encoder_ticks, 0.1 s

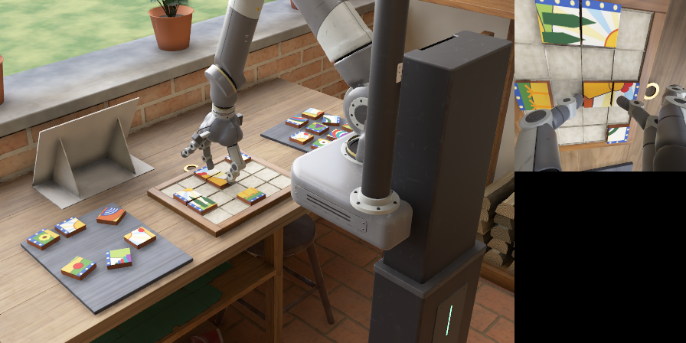R joints -8 36 -4 122 2 17 -8, 542 37 56, 14 0 -99, 99 4 14, 59, tips 0 -42 176, 30 115 166, 0 40 178, -30 115 164. Torso joints 820. Base. Camera -649 971 906, 65 -58 -49, -67 -74 -2
1958,2454,2006,3432,2074,2245,1961,59,0,-42,176,30,115,166,0,40,178,-30,115,164,820,0,0,2048

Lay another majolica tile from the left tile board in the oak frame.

1935,2440,1994,3416,2055,2311,1960,62,0,-44,176,30,124,158,0,42,178,-30,121,160,820,0,0,2048
